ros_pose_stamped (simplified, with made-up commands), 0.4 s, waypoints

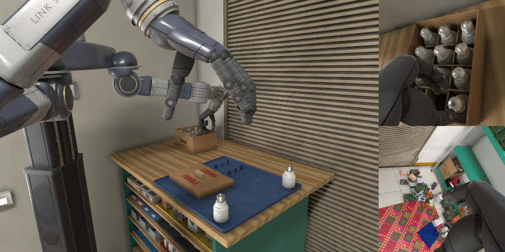R 482 -342 436, 0 0 -100, 100 0 0, 96, tips 15 -12 123, 21 106 124, 4 106 125, -13 107 122, -28 104 102. L 333 699 122, 14 7 -99, 97 -22 12, 30, tips 15 -25 125, 24 -69 126, 6 -70 125, -10 -40 64, -22 -40 58. Base. Camera 539 -701 510, -22 94 -25, 98 21 -4
right_pose: {position: {x: 0.4821, y: -0.3424, z: 0.4355}, orientation: {x: -0.707, y: -0.707, z: 0.001, w: 0.001}}
right_gripper: {position: 0.0960}
right_thumb: {thumb_x: 0.0149, thumb_y: -0.0120, thumb_z: 0.1231}
right_index: {index_x: 0.0211, index_y: 0.1056, index_z: 0.1242}
right_middle: {middle_x: 0.0039, middle_y: 0.1063, middle_z: 0.1253}
right_ring: {ring_x: -0.0126, ring_y: 0.1067, ring_z: 0.1216}
right_little: {little_x: -0.0281, little_y: 0.1044, little_z: 0.1022}
left_pose: {position: {x: 0.3325, y: 0.6985, z: 0.1222}, orientation: {x: 0.778, y: 0.623, z: 0.076, w: 0.016}}
left_gripper: {position: 0.0298}
left_thumb: {thumb_x: 0.0148, thumb_y: -0.0248, thumb_z: 0.1248}
left_index: {index_x: 0.0236, index_y: -0.0695, index_z: 0.1256}
left_middle: {middle_x: 0.0061, middle_y: -0.0696, middle_z: 0.1251}
left_ring: {ring_x: -0.0100, ring_y: -0.0400, ring_z: 0.0641}
left_little: {little_x: -0.0217, little_y: -0.0398, little_z: 0.0580}
base: {forward: 0.0000, left: 0.0000, turn_left: 0.000}

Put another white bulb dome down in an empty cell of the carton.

right_pose: {position: {x: 0.4823, y: -0.3437, z: 0.4352}, orientation: {x: -0.707, y: -0.707, z: 0.000, w: 0.001}}
left_pose: {position: {x: 0.3483, y: 0.6201, z: 0.1556}, orientation: {x: 0.820, y: 0.568, z: 0.067, w: 0.020}}
left_gripper: {position: 0.0383}
left_thumb: {thumb_x: 0.0148, thumb_y: -0.0200, thumb_z: 0.1248}
left_index: {index_x: 0.0237, index_y: -0.0734, index_z: 0.1255}
left_middle: {middle_x: 0.0060, middle_y: -0.0736, middle_z: 0.1251}
left_ring: {ring_x: -0.0100, ring_y: -0.0400, ring_z: 0.0661}
left_little: {little_x: -0.0208, little_y: -0.0387, little_z: 0.0599}
base: {forward: 0.0001, left: 0.0000, turn_left: 0.000}
